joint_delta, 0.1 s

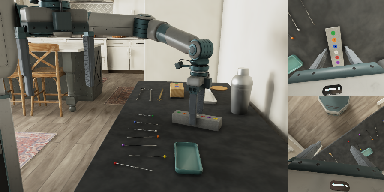R joints 94 0 -78 79 92 -103 80, 592 113 236, 0 0 -100, 0 100 0, 128. L joints 86 71 -99 78 91 -77 29, 573 628 28, 0 0 -100, -37 93 0, 74. Torso joints 728. Camera 1144 -93 369, -75 61 -27, 63 78 0

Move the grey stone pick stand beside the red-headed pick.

L500499500497500498499460
